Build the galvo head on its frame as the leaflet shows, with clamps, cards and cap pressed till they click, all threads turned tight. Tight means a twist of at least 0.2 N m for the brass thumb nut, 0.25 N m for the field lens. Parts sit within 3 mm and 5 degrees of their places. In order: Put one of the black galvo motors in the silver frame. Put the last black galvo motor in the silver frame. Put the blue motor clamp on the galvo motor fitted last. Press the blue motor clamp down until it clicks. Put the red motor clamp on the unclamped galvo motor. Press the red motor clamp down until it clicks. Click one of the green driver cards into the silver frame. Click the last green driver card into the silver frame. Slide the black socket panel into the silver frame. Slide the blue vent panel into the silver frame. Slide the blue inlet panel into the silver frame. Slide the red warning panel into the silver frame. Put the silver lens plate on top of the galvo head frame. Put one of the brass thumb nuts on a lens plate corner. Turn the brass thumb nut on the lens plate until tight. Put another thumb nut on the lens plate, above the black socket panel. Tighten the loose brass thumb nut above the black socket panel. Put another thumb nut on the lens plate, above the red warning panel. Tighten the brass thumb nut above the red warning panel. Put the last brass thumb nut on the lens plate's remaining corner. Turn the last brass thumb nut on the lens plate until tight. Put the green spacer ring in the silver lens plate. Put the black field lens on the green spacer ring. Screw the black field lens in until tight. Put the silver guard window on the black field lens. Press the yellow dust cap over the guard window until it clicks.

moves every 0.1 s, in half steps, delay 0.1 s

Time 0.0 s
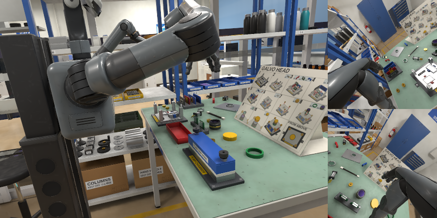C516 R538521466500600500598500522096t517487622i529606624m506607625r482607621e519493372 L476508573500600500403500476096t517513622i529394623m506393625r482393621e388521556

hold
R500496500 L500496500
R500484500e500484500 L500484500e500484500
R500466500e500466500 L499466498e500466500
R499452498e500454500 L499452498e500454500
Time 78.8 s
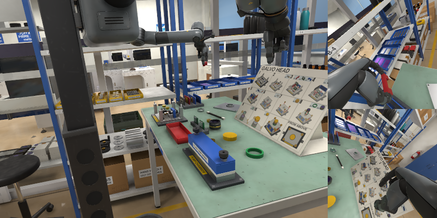C516 R594512430500600500567500574023t517519624i526573625m506544575r487540567e521447343 L565522589500600501469501405032t517486624i527420625m506455563r486457556e465476566

B491500495
B478500488
R493496498 B464501478
R485492492 B452502469
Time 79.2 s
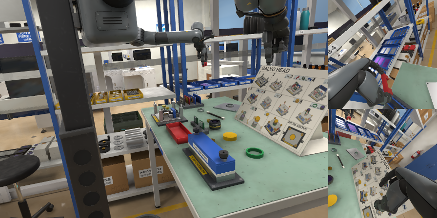C516 R592513429499600499568501574023t517519624i526573625m506544575r487540567e516447341 L564522588500600501468500405032t517486624i527420625m506455563r486457556e462476565

L486488490 B444502465
B439502465
B438503464
L503502503 B441503465
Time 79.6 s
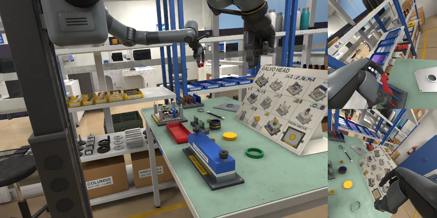C516 R569512408500600500573500568023t517519624i526573625m506544575r487540567e485447326 L555522569500600501461501408032t517486624i527420625m506455563r486457556e452476554

L506504505 B447502471
B455501479
B467501484
R503500503 L501502504 B481501489
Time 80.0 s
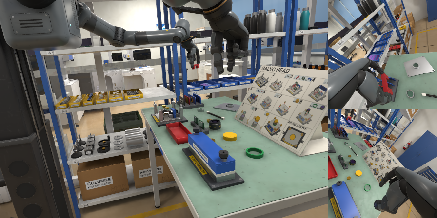C516 R541512387500600500580500560023t517519624i526573625m506544575r487540567e452447315 L543521549501600501452501412032t517486624i527420625m506455563r486457556e440476544

hold
hold
hold
hold
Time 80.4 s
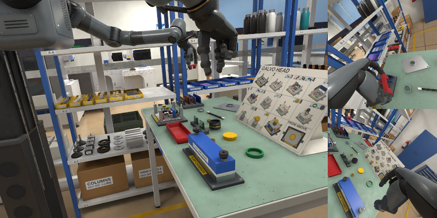C516 R533512381500600500581500558023t517519624i526573625m506544575r487540567e444447313 L539521544501600501449501414032t517486624i527420625m506455563r486457556e437476542

hold
hold
hold
hold
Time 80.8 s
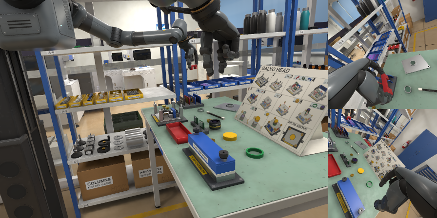C516 R534512382500600500581500558023t517519624i526573625m506544575r487540567e445447313 L539521544501600501450501414032t517486624i527420625m506455563r486457556e437476543

hold
hold
L489506499500506500500 B500500500
L475512495500512500500
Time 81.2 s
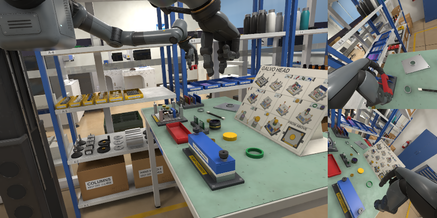C516 R534512382500600500581500558023t517519624i526573625m506544575r487540567e445447313 L540522544500600501450501414032t517486624i527420625m506455563r486457556e437476542

L455526491500522500500
L438542488500534500500
L425554488500540500500
L418558486497542499500
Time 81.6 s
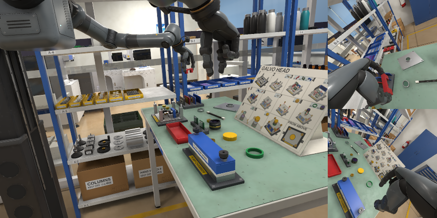C516 R534512382500600500581500558023t517519624i526573625m506544575r487540567e445447313 L531527542500600501436501423032t517486624i527420625m506455563r486457556e427478548

L413558483498540501500e410486534
L413558483498534501500e418480527
L415560482498526501500e427482521
L417562484498520501500
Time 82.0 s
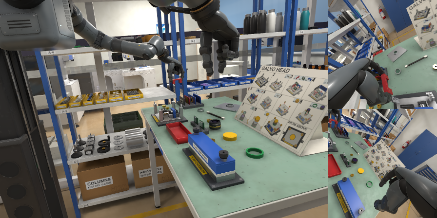C516 R534512382500600500581500558023t517519624i526573625m506544575r487540567e445447313 L513540539501600501417501445032t517486624i527420625m506455563r486457556e407476555

L422566484498516501500
L433570487500514500500
L453580491500508500500
L475586495500504500500
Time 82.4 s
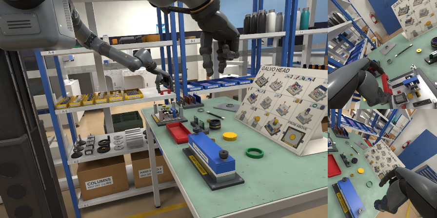C516 R534512382500600500581500558023t517519624i526573625m506544575r487540567e445447313 L497554536500600500410501456032t517486624i527420625m506455563r486457556e395475556

L491574497
L497552499e504526486
L500526500
hold
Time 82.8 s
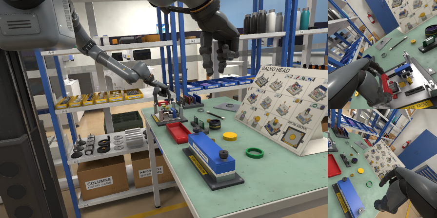C516 R534512382500600500581500558023t517519624i526573625m506544575r487540567e445447313 L493570535500600500409500458032t517486624i527420625m506455563r486457556e393483552

hold
hold
L501500502
hold
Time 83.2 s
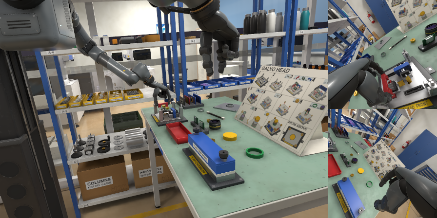C516 R534512382500600500581500558023t517519624i526573625m506544575r487540567e445447313 L493571535500600500409500458032t517486624i527420625m506455563r486457556e394484552

L501504502500502500500
L501512504
L500522508501502502500
L500530508501504504500
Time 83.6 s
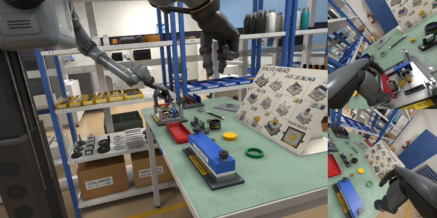C516 R534512382500600500581500558023t517519624i526573625m506544575r487540567e445447313 L494573536500600500409500459032t517486624i527420625m506455563r486457556e394484552

L500530506
L501524504
L500514500
hold
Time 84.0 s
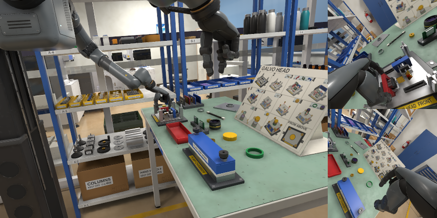C516 R534512382500600500581500558023t517519624i526573625m506544575r487540567e445447313 L494578537498600501408499461032t517486624i527420625m506455563r486457556e395487550

hold
hold
Lt502482497i498518497
Lt500499500i500501500
Lt500501500i500499500
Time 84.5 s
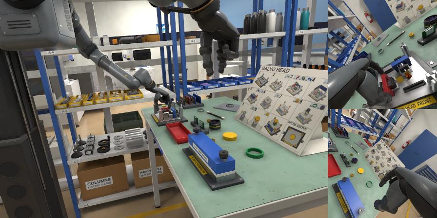C516 R534512382500600500581500558023t517519624i526573625m506544575r487540567e445447313 L494578537499600501408499460032t517487624i527420625m506455563r486457556e395488550

Lt501501500i500498500
Lt501501500i500498500
Lt500502500i500498500
Lt500508500i501494500m500501504r500501504
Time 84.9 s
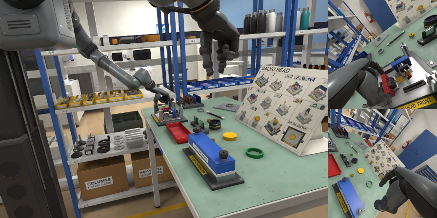C516 R534512382500600500581500558023t517519624i526573625m506544575r487540567e445447313 L494578537499600501408499460037t517489624i527417625m506455563r486457556e395488550

Lt500505500m500500506r500502506
Lt500503500i500498500m500500506r500503507
Lt500499500i500502500m500500506r500501506
Lm500500505r500500504
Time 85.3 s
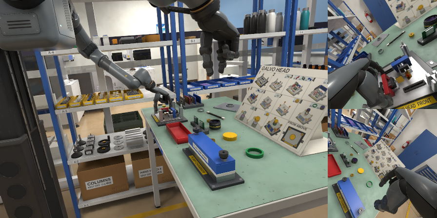C516 R534512382500600500581500558023t517519624i526573625m506544575r487540567e445447313 L494578537499600501408499460044t517494624i527413625m506455569r487460563e395488550

Lm500501504
Lr500500502
Lr500500501
L500494500500502500500m500500501
L500486500
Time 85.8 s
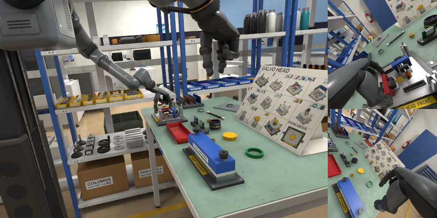C516 R534512382500600500581500558023t517519624i526573625m506544575r487540567e445447313 L494578537499600501408499460041t517493624i527415625m506456574r487460566e395488550

L500478500499502498500
L497474499499504498500
L497480499
L500490500
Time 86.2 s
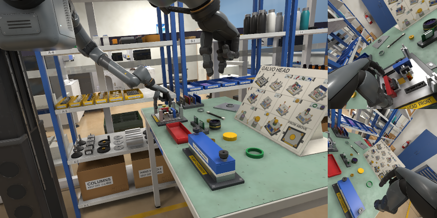C516 R534512382500600500581500558023t517519624i526573625m506544575r487540567e445447313 L494574537499600501407500463041t517493624i527415625m506456575r487460567e394485552

hold
hold
hold
Lt500496500i500505500
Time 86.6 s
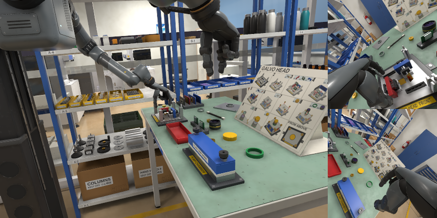C516 R534512382500600500581500558023t517519624i526573625m506544575r487540567e445447313 L494573537499600501407500463041t517493624i527415625m506456575r487460567e394484552

Lt500491500i499510500
Lt500490500i499511500
Lt500491500i499511500
Lt500492500i500506500
